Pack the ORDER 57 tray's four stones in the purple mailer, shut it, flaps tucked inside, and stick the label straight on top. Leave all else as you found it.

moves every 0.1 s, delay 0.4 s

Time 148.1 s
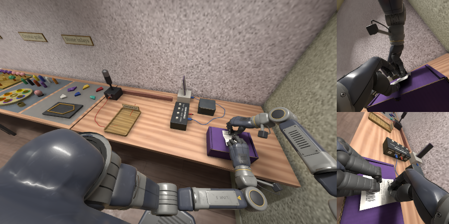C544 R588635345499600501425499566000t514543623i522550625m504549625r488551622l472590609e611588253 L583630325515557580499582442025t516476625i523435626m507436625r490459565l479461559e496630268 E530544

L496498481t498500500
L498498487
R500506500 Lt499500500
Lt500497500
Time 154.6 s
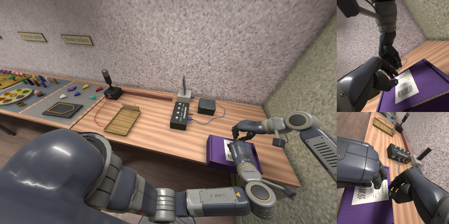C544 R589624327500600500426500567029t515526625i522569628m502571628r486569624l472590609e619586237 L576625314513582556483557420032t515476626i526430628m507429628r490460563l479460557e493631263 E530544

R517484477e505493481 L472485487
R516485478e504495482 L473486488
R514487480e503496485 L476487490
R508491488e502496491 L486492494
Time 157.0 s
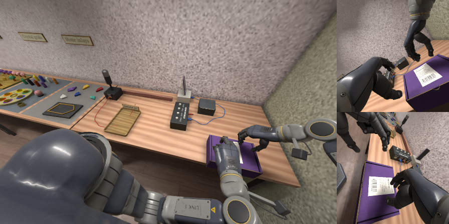C544 R589622318500600500427500568034t515521624i521570626m504569625r487569622l472590609e621587229 L555613304512582556483557420070t514496625i524411626m506411626r490460566l478461559e483635262 E530544

R492510503t500504500i500494500m500494500r500494500
R495509502t500504500i500494500m500494500r500494500
R496510501t500504500i500494500m500494500r500494500
R498510500t500504500i500494500m500494500r500494500
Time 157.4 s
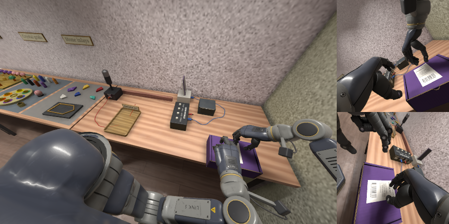C544 R584626321499600500428500569023t515525624i521563626m504563626r487563622l472590609e620588231 L555613304512582556483557420070t514496625i524411626m506411626r490460566l478461559e483635262 E530544

R499510499t500504500i500493500m500494500r500494500
R499510499t500504500m500495499r500495500
R499509500t499504500i500496499
R499508500t499504500m500498500
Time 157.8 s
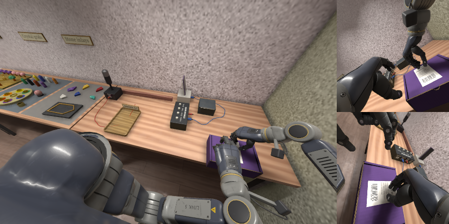C544 R583630321499600500428500569012t515529624i521556626m504556626r487556622l472590609e619590231 L555613304512582556483557420070t514496625i524411626m506411626r490460566l478461559e483635262 E530544

R498508500t500504500
R499507501t500504500
R501504506t500504500
R502504512t500505500
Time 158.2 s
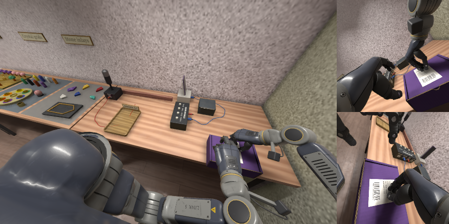C544 R583634321499600500428500569001t515534624i521550625m504551625r487551622l472590609e619593231 L555613304512582556483557420070t514496625i524411626m506411626r490460566l478461559e483635262 E530544

R503504516t498506499
R504505518t497506499e497496514
R504505519t497505498i500498499m500499499r500496500
R504505518t498509497i499495498r500500499
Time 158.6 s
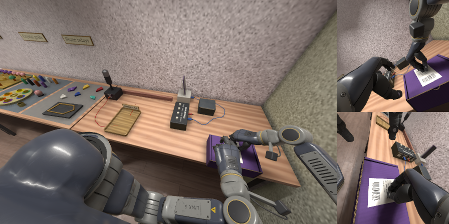C544 R584635324499600500428500569000t518537625i521550625m504550625r487551622l472590609e618593234 L555613305512582556483558420070t514496625i524411626m506411626r490460566l478461559e483635263 E530544

R504505518t497509497i499494498m500499499
R505505518t498510497r500502500
R505505518501501499500t498511496i500494498m500499500
R504505517t498511496i500493498
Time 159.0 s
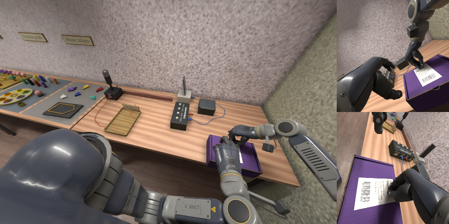C544 R586636332499600499428500569000t519540624i521551625m504549624r487549622l472590609e617591241 L556613305512582556483558420070t514496625i524411626m506411626r490460566l478461559e483635263 E530544

R502505511t499512495i499492497m500499499l501499500
Rt499513495m500499499
hold
Rl500499500
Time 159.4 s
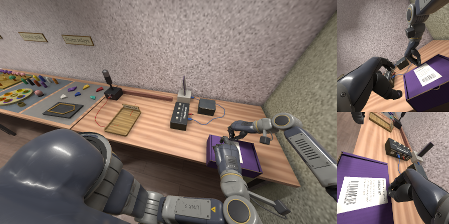C544 R588635339500600500428500570000t518541624i521551626m504548624r487551622l472591609e614590247 L555613305512582556483558420070t514496625i524411626m506411626r490460566l478461559e483635262 E530544

R500504500l500498501
R500495500
R501484499t500511496r500501500e504491500
R502474495t499500499i501502500m500510503r500505501l501500500e507486497
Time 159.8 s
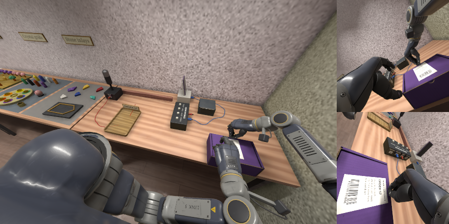C544 R588635340500600500428499570000t517542624i521551626m504547623r487551622l473589609e614590248 L555613305512582556483558420070t514496625i524411626m506411626r490460566l478461559e483635262 E530544

R505472489t499478502i501518502m499526504r498524502l500502499e508487493
R511475482t499464501i501536500m499534502r497536500l500503499e509491487
R515481478t499466501i500529500m500532499r500528500l500503499e509495483
R517483476i499520498r501513499e509495481
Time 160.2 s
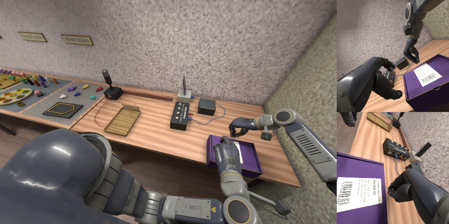C544 R588630339500600500428500570000t516542623i521552626m504549624r488552622l472588610e615586246 L555613304512582556483557420070t514496625i524411626m506411626r490460566l478461559e483635261 E530544

R517484476t500492499i499508498m501509499r501507499e508495481
R517484476r501505499e507495481
R517484476e506496483
R516484477e505496484
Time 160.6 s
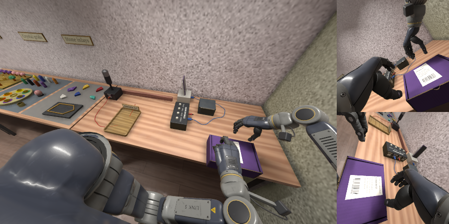C544 R595620330500600500428500570064t515507625i521585626m503587626r487585623l472591609e620583239 L555613304512582556483558420070t514496625i524411626m506411626r490460566l478461559e483635262 E530544

R514486480e504496486
R507492488e503495492
hold
hold
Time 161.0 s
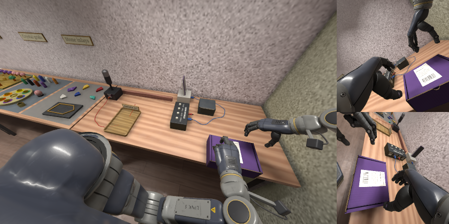C544 R603614320500600501428500570070t515505624i521589625m504589625r488590622l472591609e623582230 L555613304512582556483557420070t514496625i524411626m506411626r490460566l478461559e483635262 E530544

hold
R497502505t500505500i500495500m500496500r500496500l500496501 L506508498
R495505510t500506500i500494500m500495500l500495501 L513516497
R495507513i500494500m500495500r500496500l500496500 L517520497500501500500
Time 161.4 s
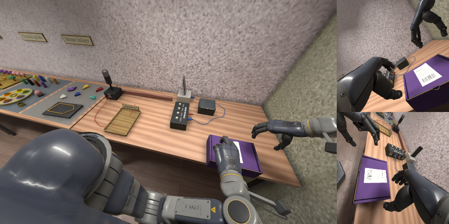C544 R605612317500600500428500570070t515505624i521589625m504589625r488590622l472591609e623580227 L555613304512582556483557420070t514496625i524411626m506411626r490460566l478461559e483635262 E530544

R495506513500499500500t500505500i500494500m500495500r500495500l500500499 L517520498
R494506513t500505500i500495500m500495500r500495500l499503498 L517520498
R493506513i500495500m500495500r500495500l499503498 L517520497
R494506512t500504500i500495500m500495500r500495500l499508498 L516520497e505498496
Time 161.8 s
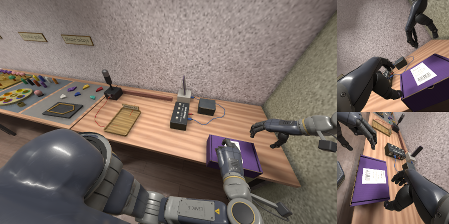C544 R604614321500600500428500570060t515510624i521584625m504585625r488586622l473583611e623581231 L560619304512582556482558420070t514496625i524411626m506411626r490460566l478461559e483635262 E530544

R495506512t500504500i500495500m500495500r500495500 L517520497500501500500
R494506512t500504500i500496500m500495500r500495500 L517519497
R494506512t500504500i501496500m500495500r500495500 L516519498
R494506513t500504500i501496500m500495500r500494500 L514516501500501499500
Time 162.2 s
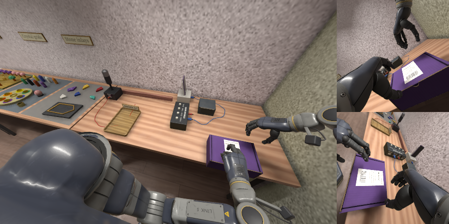C544 R602617327500600500428500569049t515514624i521577625m504579625r488580622l473584611e621581236 L568628303512582556482557420070t514496625i524411626m506411626r490460566l478461559e485634261 E530544

R495506513t500504500i500496500m500495500r500494500 L511512505
R494505512t500504500i500496500m500495500r500494500 L507507509
R494505512t500504500i500496500m500495500r500494500 L503503511
R494506513t500504500i500496500m500495500r500494500 L502501512
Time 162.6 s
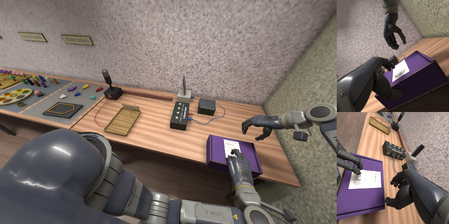C544 R600620332500600500428500569038t515519624i521572625m504572625r488573622l472590609e619582241 L576636302513582556481558421070t514496625i524411626m506411626r490460566l478461559e488633261 E530544

R494506513t499504500i500496500m500495500r500494500 L502500513
R495506512t499504500i500496500m500495500r500494500 L502500514
R495506512t500504500i500496500m500495500r500494500e494498513 L503500514t501498500
R494506513t500504500i500496500m500495500r500494500e494496512 L503500515500500500500
